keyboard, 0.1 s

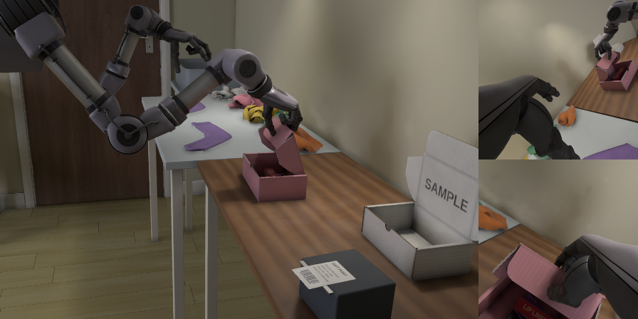R 119 344 1260, 7 98 19, 95 -12 28, 27, tips 14 26 124, 22 69 125, 5 68 125, -11 40 66, -27 37 59. L -151 233 1659, 38 91 -14, -86 41 31, 96, tips 15 12 123, 26 -105 124, 5 -107 125, -11 -40 66, -27 -37 59. Base. Camera 508, 1 32 95, 100 -3 0

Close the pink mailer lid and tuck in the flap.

R> a6 f5 s1 i1 l3 x1
